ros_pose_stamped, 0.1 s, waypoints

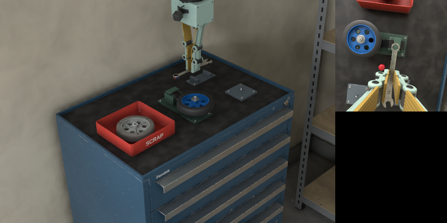R 1016 62 116, 1 -1 -100, 100 0 1, 13. Camera -209 1211 1001, 65 -54 -54, -66 -75 -3
pose: {position: {x: 1.0160, y: 0.0617, z: 0.1164}, orientation: {x: 0.709, y: 0.705, z: 0.001, w: 0.006}}
gripper: {position: 0.0127}

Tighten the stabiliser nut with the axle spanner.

pose: {position: {x: 0.9916, y: 0.1096, z: 0.1164}, orientation: {x: 0.709, y: 0.705, z: 0.001, w: 0.000}}
gripper: {position: 0.0000}
